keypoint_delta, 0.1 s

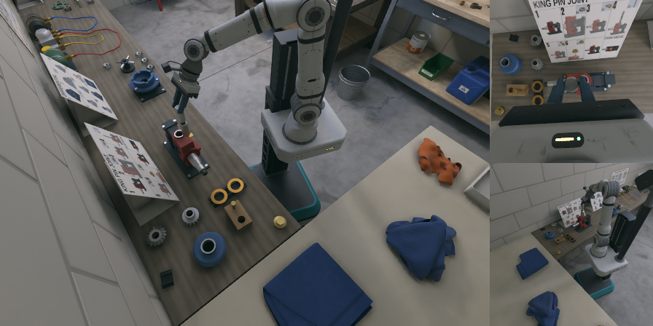R -264 687 699, -43 84 -33, -61 0 80, 29. Base. Camera 1059, -2 84 55, 100 2 0

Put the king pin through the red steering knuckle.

R501498500492499509506499491 B500500500
